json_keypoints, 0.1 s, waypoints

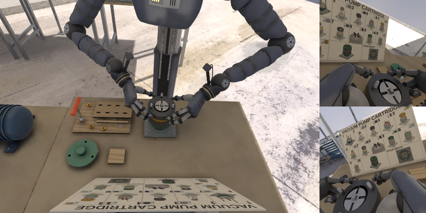R 406 35 962, -7 86 -50, 100 9 0, 96, tips 15 -12 123, 24 106 124, 7 106 125, -10 40 66, -22 39 59. L 399 117 961, 7 -86 -50, -100 -8 0, 96, tips 15 12 123, 23 -104 125, 6 -107 125, -10 -40 66, -21 -39 60. Base. Camera 864 145 1490, -65 -11 -75, -23 97 6
{"right": {"points": [415.4, -68.1, 1021.8, 348.7, 30.3, 961.6, 464.2, 40.4, 961.8], "thumb": [14.6, -12.0, 122.9], "index": [24.0, 105.7, 124.1], "middle": [6.5, 106.0, 125.0], "ring": [-10.0, 40.2, 65.8], "little": [-21.6, 39.4, 59.1]}, "left": {"points": [391.0, 220.4, 1021.3, 341.7, 112.1, 961.2, 457.3, 121.6, 961.3], "thumb": [14.7, 12.1, 122.9], "index": [23.4, -103.7, 125.0], "middle": [6.0, -106.6, 125.0], "ring": [-9.7, -39.9, 66.0], "little": [-21.5, -38.7, 59.5]}, "base": [0.0, 0.0, 0.000]}

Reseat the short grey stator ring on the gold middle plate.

{"right": {"points": [414.1, -59.2, 1021.8, 347.8, 39.6, 961.7, 463.4, 49.0, 961.5], "thumb": [13.3, -12.4, 123.1], "index": [24.0, 105.6, 124.1], "middle": [6.6, 106.2, 125.0], "little": [-21.4, 39.4, 59.2]}, "left": {"points": [391.4, 211.0, 1021.2, 342.1, 102.7, 961.0, 457.7, 112.2, 961.0], "thumb": [14.5, 12.0, 122.8], "index": [23.5, -105.8, 124.2], "middle": [5.9, -106.7, 124.8], "ring": [-9.7, -39.8, 66.0], "little": [-21.7, -39.8, 58.2]}}
